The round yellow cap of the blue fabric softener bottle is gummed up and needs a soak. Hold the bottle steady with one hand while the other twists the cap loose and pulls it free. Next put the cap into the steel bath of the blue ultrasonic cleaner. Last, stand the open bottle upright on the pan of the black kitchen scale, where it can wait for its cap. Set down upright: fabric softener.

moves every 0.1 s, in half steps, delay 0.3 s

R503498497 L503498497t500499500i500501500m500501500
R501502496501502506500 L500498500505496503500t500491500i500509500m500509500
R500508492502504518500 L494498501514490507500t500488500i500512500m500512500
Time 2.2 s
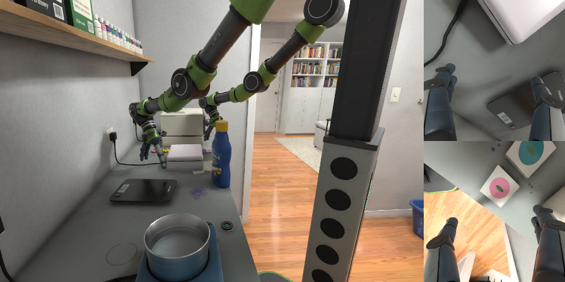C517 R507591562500600500424500565126t500425646i512574647m488574647e555504521 L435591478500600500576500435126t500575645i512426647m488426647e484504437

R505514478504508532500 L490496502525480510500t500489500i500511500m500511500
R513516462503512547500 L490494501535472516500t500489500i500511500m500511500
R523508436502516555500 L497484497544464518500t500489500i500511500m500511500
R532500416497518561500 L508476490546460517500t500489500i500511500m500511500
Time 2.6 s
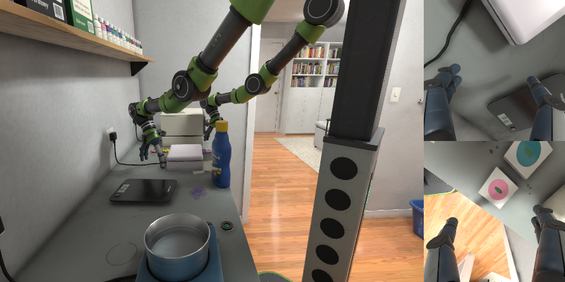C517 R506592562495600501425496566126t500425646i512574647m488574647e557507520 L434591479498600504578504438112t500565646i512436647m488436647e485506435

R541490391490516558500 L524462482547458513500t500497500i500502500m500502500
R544484373484516558500 L537452474544458512500t500486500i500510500m500510500
R545480359476514551500 L548442469543460506500t500498500i500502500m500502500
R548480354472512546500 L556434469538462503500t500488500i500510500m500510500
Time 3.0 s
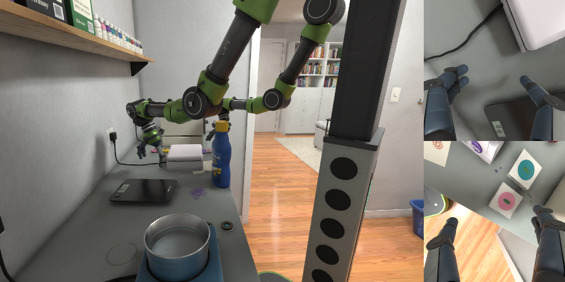C517 R509593551464593503436474572126t500425646i512574647m488574647e577523505 L433588479485595526588525459087t500553646i512448647m488448647e494518423

R547478352469510541500 L561428470534466498500t500504500i500499500m500499500
R550476353468508537500 L563424474530468495500
R550474353469506533500 L562418476529470491500
R550470355470506528500 L561414479526472487500t500502499
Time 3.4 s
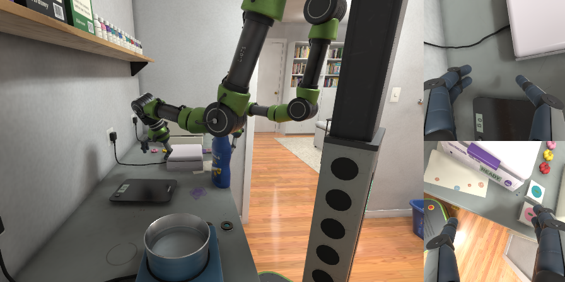C517 R517590528439579496452467581126t500425646i512574647m488574647e599531485 L441578475473586543593535488073t500545646i512454647m488454647e511527408

R551466357469504526500 L559410481525474485500
R551460357469502526500 L561404480523474484500
R547456360468502529500 L563396480522476482500
R543452361466502529500 L568388477524476480500
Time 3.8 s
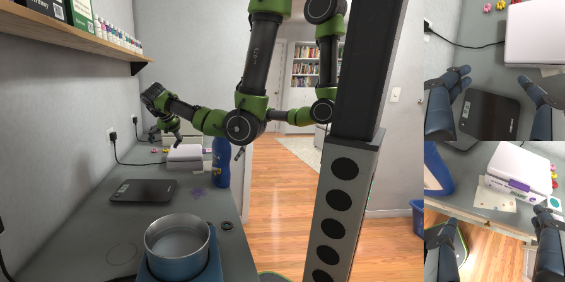C517 R525585502425565486461474588126t500425646i512574647m488574647e616530467 L451564471469580551595530510081t500550646i512452647m488452647e525531399

R531454370465502532500 L572382474525474477500
R517458386463502534500 L573378471525474477500
R501470415467504531500 L566390475524478480500
R489482447471506524500 L552410479518482483500
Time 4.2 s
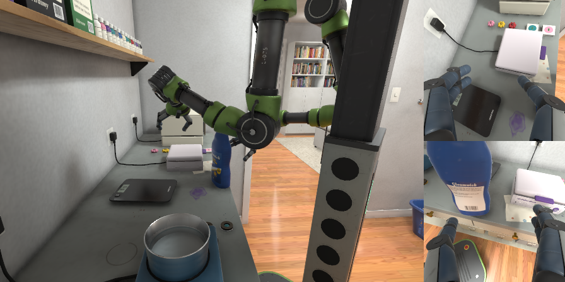C517 R532577478416549477466485593126t500425646i512574647m488574647e632524453 L462546467469576557594518528081t500550645i512452647m488452647e533531394

R487494472479506516500 L536442487514488488500
hold
R495500497
hold
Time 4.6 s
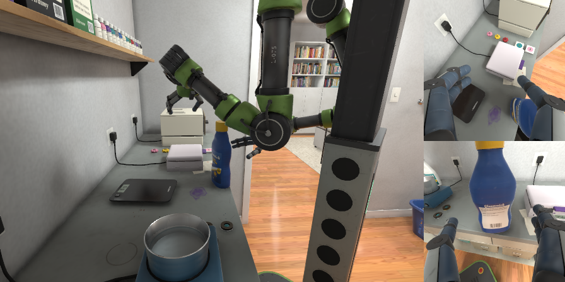C517 R532571464409529472470498595126t500425646i512574647m488574647e643520452 L473528463469572563591503542081t500550645i512452647m488452647e541531391

hold
hold
R482504492500500502500t500505500i500495500m500495500
R457510486 L502498500
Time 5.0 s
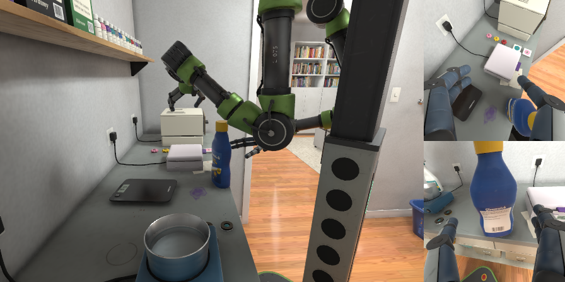C517 R531571463408526472471500596126t500425646i512574647m488574647e643520454 L474525463469571564590500543081t500550645i512452647m488452647e543531390

R431516478
R419520475t500504500i500496500m500496500
R422518476t500504500i500496500m500496500
R437516479t500504500i500496500m500496500
R462508487t500504500i500496500m500496500
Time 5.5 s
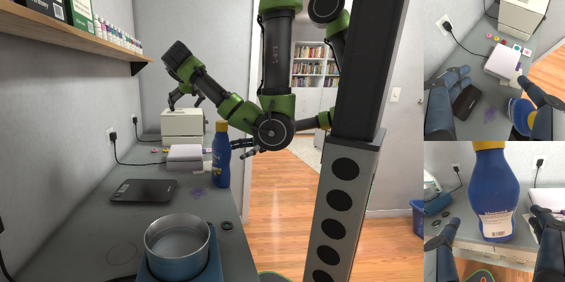C517 R523573461407525472471500596121t500430646i512569647m488568647e640524464 L474525463469571564590500543081t500550645i512452647m488452647e543531390

R483504492t500504500i500496500m500496500
R497500497t500504500i500501500m500496500
Rt500504500i500501500m500496500
Rt500504500m500496500
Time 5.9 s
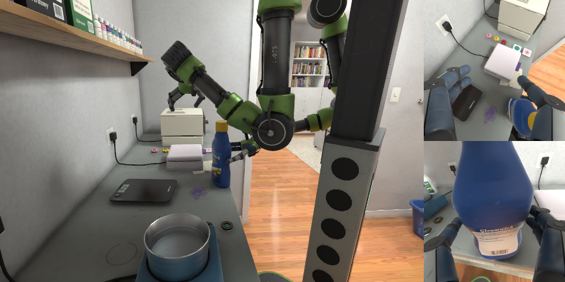C517 R513576458407525472471500596112t500435646i512564647m488564647e636526470 L474525463469571564590500543081t500550645i512452647m488452647e543531390

Rt500504500m500501500
Rt500499500i500499500m500501500
Rt500510501i500490502m500491501
Rt500523501i500481503m500481502
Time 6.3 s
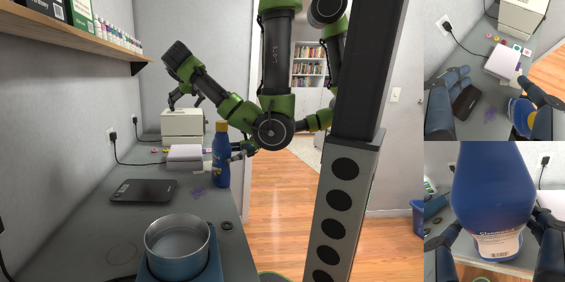C517 R513576458407526472471500596106t500440646i512565647m488561647e635526470 L474525463469571564590500543081t500550645i512452647m488452647e543531390

Rt500532499i500474503m500475501
hold
Rt500531498i500473501m500475500
R502498500i500473502m500474500
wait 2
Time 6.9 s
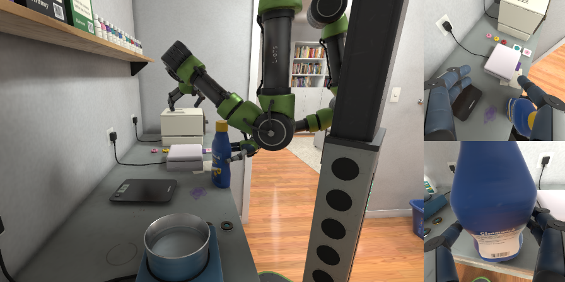C517 R513576458407526472471500596101t500443645i512563647m488559647e635526470 L474525463469571564590500543081t500550645i512452647m488452647e543531390

R494484501
R483472504
R451470510
R424476517
R404484520
R396488522
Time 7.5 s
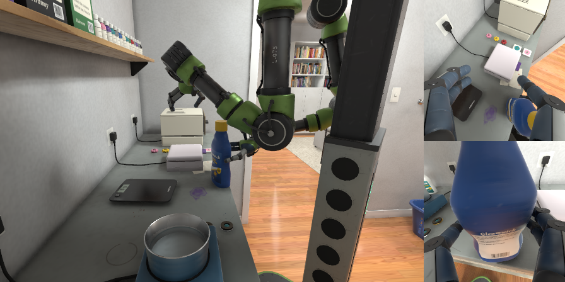C517 R512575458408526472471500596101t500443645i512563647m488559647e635526470 L474525463469571564590500543081t500550645i512452647m488452647e543531390

R392492523
R395494524
R410500521
R430506516
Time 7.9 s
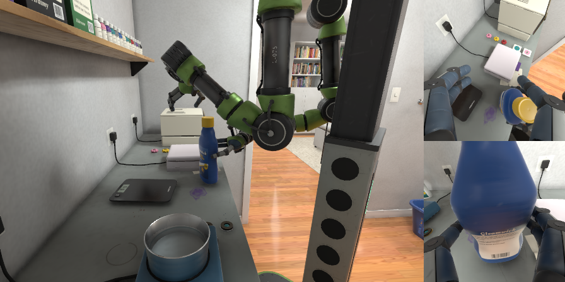C517 R495572462408526472471500596101t500443645i512563647m488559647e618531475 L474525463469571564590500543081t500550645i512452647m488452647e543531390

R457514509
R481516505
R498512500
hold
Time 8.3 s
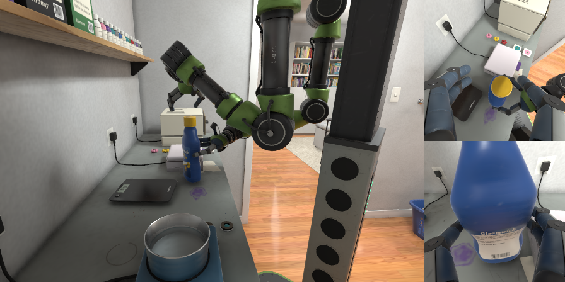C517 R480573465408526472471500596101t500443645i512563647m488559647e606531478 L474525463469571564590500543081t500550645i512452647m488452647e543531390

hold
hold
hold
hold
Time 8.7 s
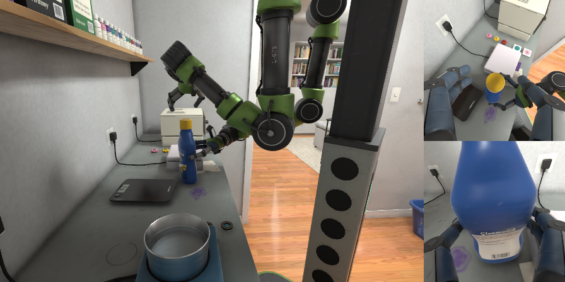C517 R477576465407526472471500596101t500443645i512563647m488559647e603531479 L474525463469571564590500543081t500550645i512452647m488452647e543531390

L505518505500506500500t500494501i500504500m500504500
L511540510500512500500t500494501
L511560512500520500500t500495500i500504500m500504500
R502496500 L510566508500524500500t500496500i500504500m500504500
L507566504500524500500t500496500i500505500m500505500
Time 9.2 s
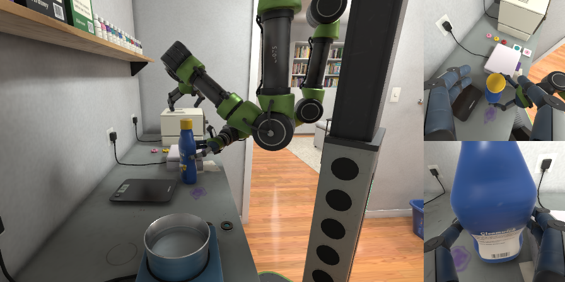C517 R477576465407526472471500596101t500443645i512563647m488559647e603531479 L474527463470571564591500542077t500547646i512453647m488453647e543531390

L504558501500522500500t500495500
L502538500t500495500i500505500m500505500
Lt500495500i500505500m500505500
L504504499t500495500i500505500m500505500
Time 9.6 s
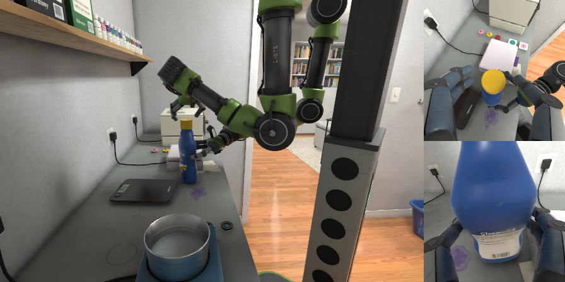C517 R478576465407526472471500596101t500443645i512563647m488559647e603531479 L476537465478571567595500531068t500543646i512457647m488457647e544531390

Lt500495500i500505500m500505500
Lt500495500i500505500m500505500
Lt500494500i500505500m500505500
Lt500494500i500505500m500505500
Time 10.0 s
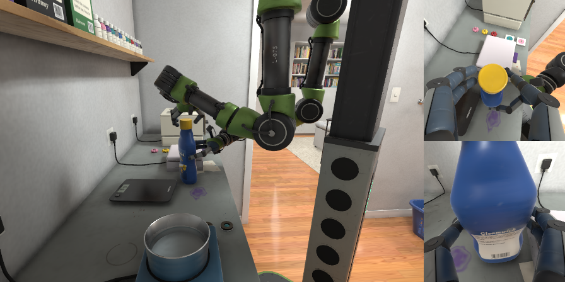C517 R477576465408526472471500596101t500443645i512563647m488559647e603531479 L476542465482571569597500525057t500537646i512463647m488463647e543531390

Lt500494500i500506500m500501500
Lt500499500i500506500
Lt500493498i500505499m500506499
Lt500483494i500513496m500515496
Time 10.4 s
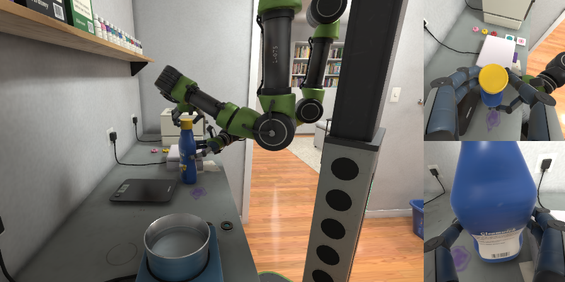C517 R477576465407526472471500596101t500443645i512563647m488559647e603531479 L476542465482571568597500525046t500531646i512468647m488467647e543531390

Lt500473490i500520494m500522494
Lt500472488i500522493m500523493
Lt500472489i500522493m500524493
Rt500531499i500474502m500475500 L505496497500502502500
Lt500473490i500523493
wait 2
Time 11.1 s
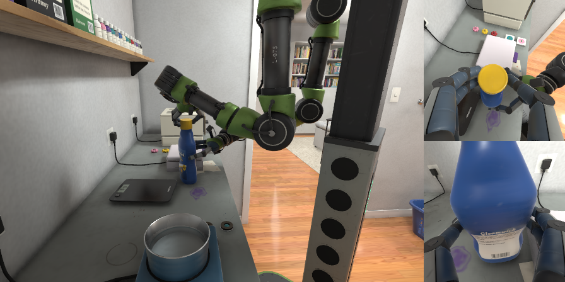C517 R477576465407526472471499596101t500443645i512563647m488559647e603531479 L476542465482571568597500526041t500527645i512470647m488468646e543531390

L506496499500480500500
L506496500500456500500
L511496501500426500500
L511496501500404500500
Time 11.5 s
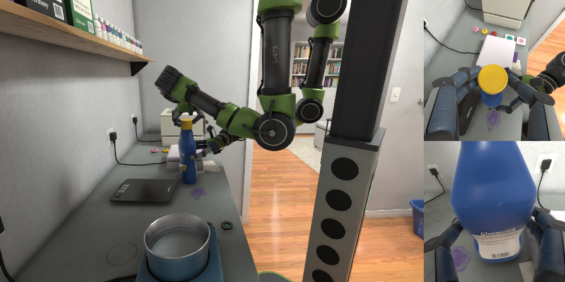C517 R477576465407526472471499596101t500443645i512563647m488559647e603531479 L476542465482571568597501525040t500527645i512470647m488469647e544531390

L509496502500392500500
L506496500500392502500
L504496501503398503500
L505496503503406503500
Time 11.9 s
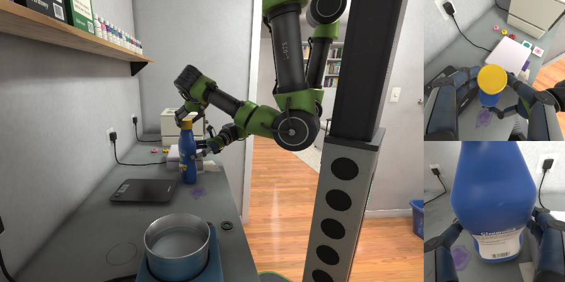C517 R478576465408526471469499595101t500443645i512563647m488559647e602531479 L476542466452572550573501568040t500526644i512470647m488468647e557527377

L503496505505410503500
L504496507503408503500
L502496508503402503500
L504496507503406503500
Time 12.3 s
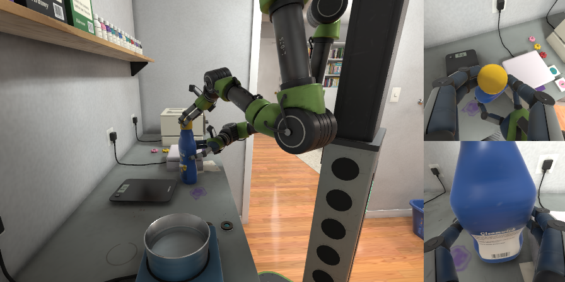C517 R478576465408526472470499595101t500443645i512563647m488558647e603531479 L476542465432572516525502597040t500527644i512470647m488468647e549526367

L503494505503418503500
L505494503501444504500
L504494499500470502500
hold
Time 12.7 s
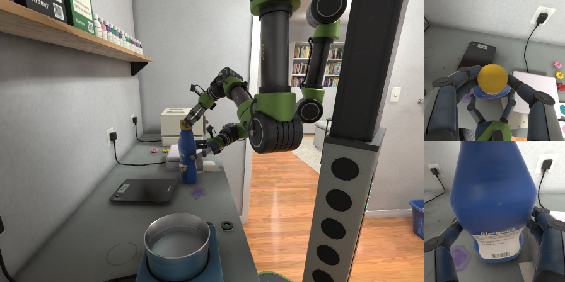C517 R477576465408526472470499596101t500443645i512563647m488558647e603531479 L475542466432571484477501597040t500527645i512470647m488468647e539530377

hold
hold
hold
Lt500484495i500514496m500515496
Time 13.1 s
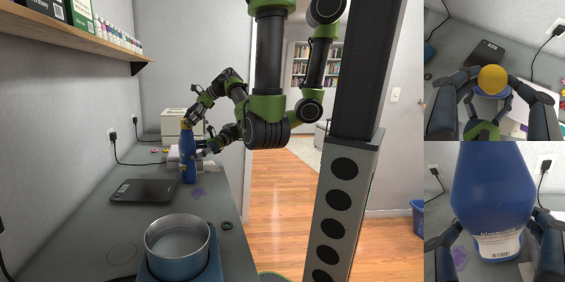C517 R477576465407525472471499596101t500443645i512563647m488558647e603531479 L476542466436571472460500592040t500527645i512470647m488468647e536531386

L504496499498502500500t500497500i500503500m500503500
Ri500475501 Lt500501500i500499500m500499500
L503496497t500502500i500497500m500497500
L503498497500502500500t500502500i500496500m500496500
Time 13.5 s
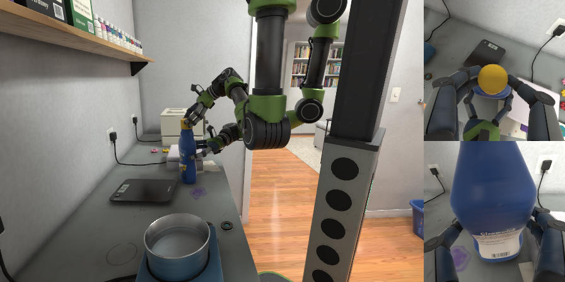C517 R477576465407525472471499596101t500443645i512563647m488558647e603531479 L476542466436571472460500592041t500528645i512470647m488468647e536531386

L503498497500506500500t500505500i500495500m500495500
L503498497500524500500t500505500m500498500
L503500495500544500500t500505500
L504500491500570500500t500502500
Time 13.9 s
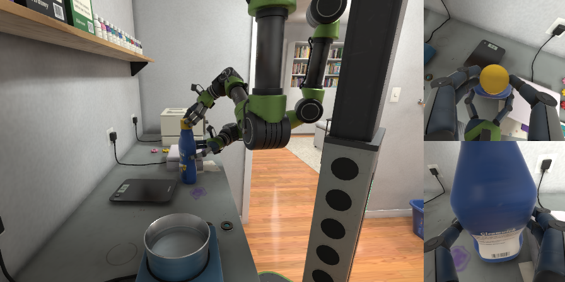C517 R477576465407526472471499596101t500443645i512564646m488559647e603531479 L476541466435571472461501592050t500533645i512466647m488465647e536531385

L505500488500586500500
L505498488502592500500
L503496489502590500500
L502496491504588499500
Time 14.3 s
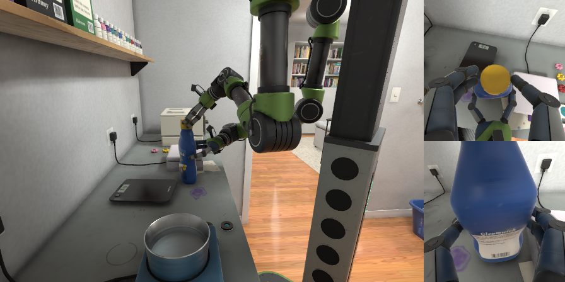C517 R477576466408526472471500596101t500443645i512564646m488559647e603531479 L476542465430571495495502600056t500537645i512464647m488464647e541529372

L501496496504590501500
L500494500504596501500
L498494500504602501500
L496492499504608499500
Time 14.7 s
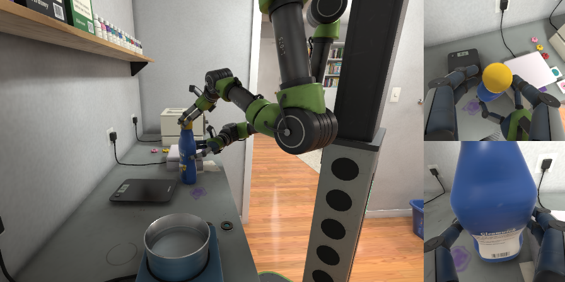C517 R477576465408526472471500596101t500443645i512564646m488559647e603531479 L476542464436572526540502592056t500537645i512464647m488464647e552525366

L495494497504600499500
L497494495502584500500
L499498496500556500500
L501498498498530500500
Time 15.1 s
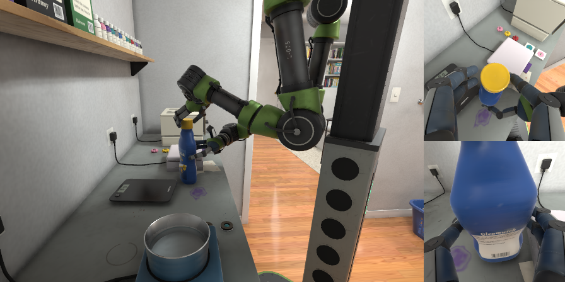C517 R477576466408526472471500596101t500443645i512564646m488559647e603531479 L476541465466570562588500548056t500537645i512464647m488464647e552529385

hold
hold
hold
hold
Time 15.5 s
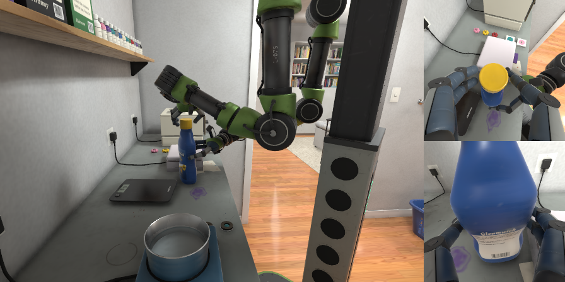C517 R477576465408526472471500596101t500443645i512564646m488559647e603531479 L475541465482570569597500525056t500537645i512464647m488464647e544531390

hold
hold
L502500500
hold
hold
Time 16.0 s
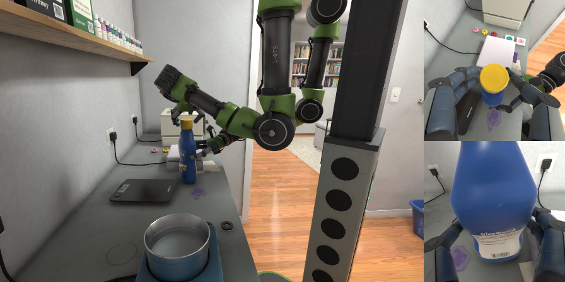C517 R477576465408526472471500596101t500443645i512564646m488559647e603531479 L476541465482571569597500525056t500537645i512464647m488464647e543531390

hold
Lt500493500i500507500m500507500
L504500499500498500500t500488500i500513500m500512500
Lt500488500m500512500
Lt500499499i500501499m500501499
L504498499500498500500t500489496i500507497m500508497
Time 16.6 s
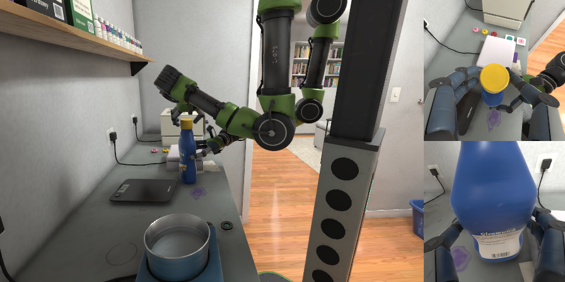C517 R477576465408526472471500596101t500443645i512564646m488559647e603531479 L475541465482571569597500525046t500532646i512469647m488469647e543531390

L504498501500494500500t500478492i500515495m500516495
L504498501500478500500t500473490i500520494m500521494
L508498500500456500500i500520494
L511498501500428500500t500474491i500522493m500524493
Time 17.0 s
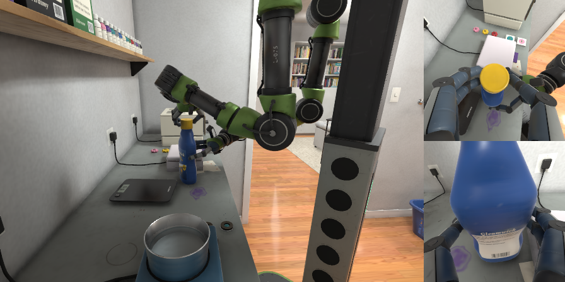C517 R477576465408526472471500596101t500443645i512564646m488559647e603531479 L475542465481571568596500527042t500530645i512471647m488470646e544531390

L513498501500406500500
L513498501500398500500
L510498499500398502500
L507498502500406502500
